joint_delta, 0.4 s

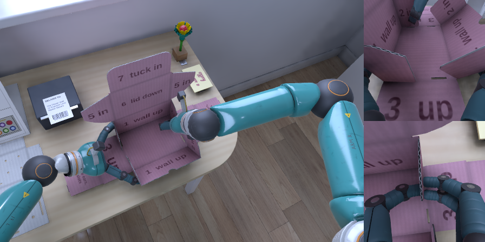R joints 108 57 -77 117 -128 82 0, 567 -98 25, 53 -1 -85, -2 -100 0, 0, tips 0 -10 128, 12 5 130, -12 5 130. L joints 69 64 -45 101 -56 43 -160, 523 58 24, 6 -90 -43, -100 -3 -9, 126, tips 0 93 134, 12 -93 134, -12 -90 135. Torso joints 318. Base. Camera 238 109 746, 39 -27 -88, -40 -91 11

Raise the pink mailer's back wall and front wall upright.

R497496497492499496496500t500505498i500494497m500495497 L506502500497502507506500t500501500i500499500m500513510 B500500500
